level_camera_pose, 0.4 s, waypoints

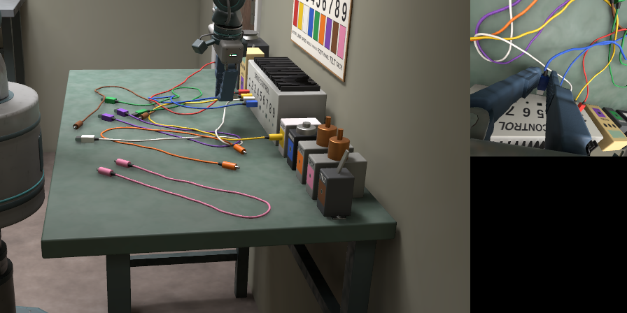R -12 439 1535, -4 98 17, -26 -18 95, 15. Base. Camera 520, 1 36 93, 100 -4 0
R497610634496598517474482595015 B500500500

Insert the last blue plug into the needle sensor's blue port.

R508609593496598519479481596000
